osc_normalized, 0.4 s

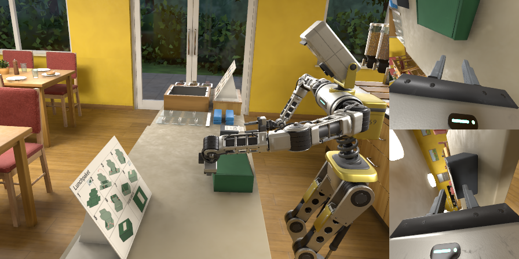R 395 -484 79, 98 8 -16, -15 -1 -99, 40. L 589 238 154, 5 -66 -75, -6 74 -67, 40. Base. Camera 551 1459 762, 8 -94 -34, -100 -9 3

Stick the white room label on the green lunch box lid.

[0.091, 0.010, -0.012, 0.000, 0.000, 0.000, 0.26, 0.000, 0.000, 0.000, 0.000, 0.000, 0.000, 0.27, 0.000, 0.000, 0.000]
